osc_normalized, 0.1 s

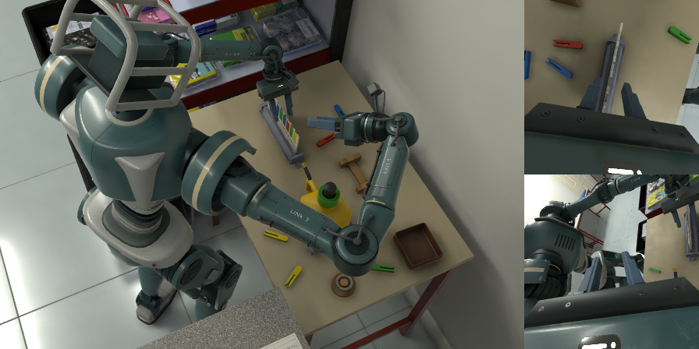R 319 -294 423, -16 91 -40, 81 -11 -58, 36. L 492 -96 111, -21 -37 -90, -86 50 -1, 36. Base. Camera -467 -661 1596, 43 29 -86, 57 -82 1

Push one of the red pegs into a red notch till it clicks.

[0.058, 0.020, -0.087, -0.070, 0.035, -0.096, 0.35, -0.016, -0.008, 0.091, -0.042, -0.002, 0.041, 0.34, 0.000, 0.000, 0.000]
